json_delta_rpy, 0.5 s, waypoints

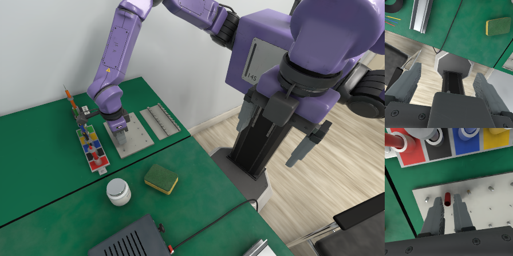R 542 -288 36, 0 0 -100, -17 -99 0, 20. L 431 137 340, 0 0 -100, 0 -100 0, 94. Base. Camera 692 182 600, -51 -44 -74, -71 70 7

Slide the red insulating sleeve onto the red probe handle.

{"right": {"position": {"x": 0.4, "y": -0.1, "z": 10.5}, "grip": 0.09}, "left": {"position": {"x": 0.0, "y": 0.1, "z": 0.0}}, "base": {"forward": 0.1, "left": 0.0, "turn_left": 0.0}}
